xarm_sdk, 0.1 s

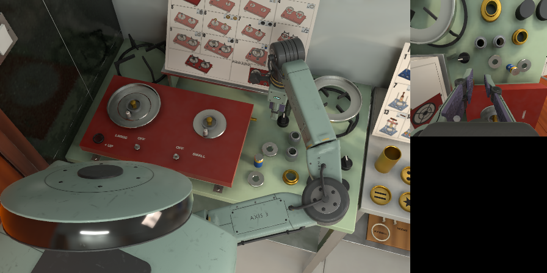R 702 -107 894, -1 1 -100, -100 -9 1, 23. Base. Camera 32 -237 1918, 43 24 -87, 41 -91 -5
arm.set_servo_cartesian([702.2, -107.3, 894.4, 179.6, 0.4, -84.6])
arm.set_gripper_position(164)
base.move(0.0, 0.0, 0.0)

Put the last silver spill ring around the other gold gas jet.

arm.set_servo_cartesian([725.4, -154.8, 893.4, 179.8, -0.1, -88.1])
base.move(-0.1, -0.2, 0.0)
